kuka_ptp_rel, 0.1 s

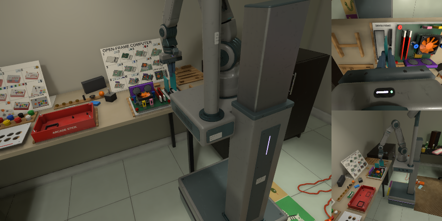R joints -34 14 -14 139 9 28 10, 361 142 154, 1 0 -100, -5 100 0, 6. Torso joints 538. Base. Camera -582 492 544, 81 -25 -52, -35 -93 -11

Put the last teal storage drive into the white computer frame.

PTP_REL {A1 0.47, A2 1.17, A3 0.88, A4 0.07, A5 0.98, A6 -0.83, A7 0.30}
GRIP(0.0)
